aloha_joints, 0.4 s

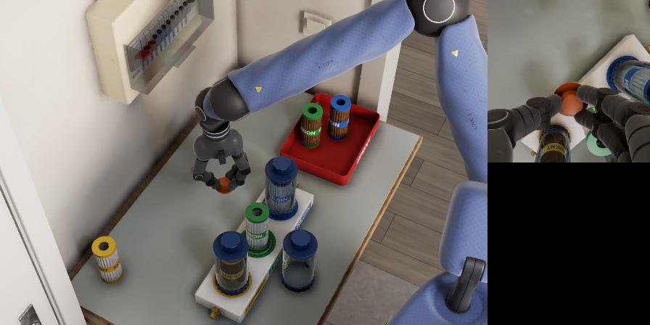R joints 142 3 -125 104 -50 43 -61, 670 106 1070, 0 -5 -100, -35 -94 4, 15, tips 0 -19 177, 15 19 178, -15 18 178. Torso joints 560. Camera -287 648 2472, 54 -34 -77, -55 -84 -1
[2.470, 0.054, -2.189, 1.809, -0.879, 0.758, -1.070, 0.10, 0.000, -0.019, 0.177, 0.015, 0.019, 0.178, -0.015, 0.018, 0.178, 0.560]

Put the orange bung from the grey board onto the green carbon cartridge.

[2.555, 0.135, -2.104, 1.973, -0.891, 0.775, -0.970, 0.00, 0.000, 0.008, 0.163, 0.015, -0.003, 0.170, -0.015, -0.003, 0.169, 0.560]
